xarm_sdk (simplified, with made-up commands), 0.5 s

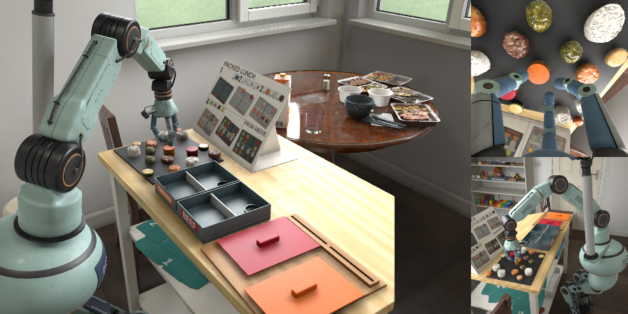R 254 503 62, 1 -4 -100, -19 98 -4, 38, tips 0 -46 146, 15 9 147, -15 8 147. Base. Camera 196 -1033 752, 18 88 -45, 98 -20 0
arm.set_servo_cartesian([254.0, 502.8, 62.0, -177.8, 0.2, -168.8])
arm.set_gripper_position(224)
arm.move_thumb(0.0, -46.2, 146.5)
arm.move_index(14.7, 8.6, 147.0)
arm.move_middle(-14.9, 8.2, 146.5)
base.move(0.0, 0.0, 0.0)

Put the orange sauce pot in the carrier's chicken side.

arm.set_servo_cartesian([253.5, 493.3, 61.8, -177.2, 0.3, -168.3])
arm.set_gripper_position(226)
arm.move_thumb(0.0, -45.5, 146.4)
arm.move_index(14.4, 8.6, 147.0)
arm.move_middle(-14.6, 8.2, 146.5)
base.move(-0.1, 0.0, 0.0)
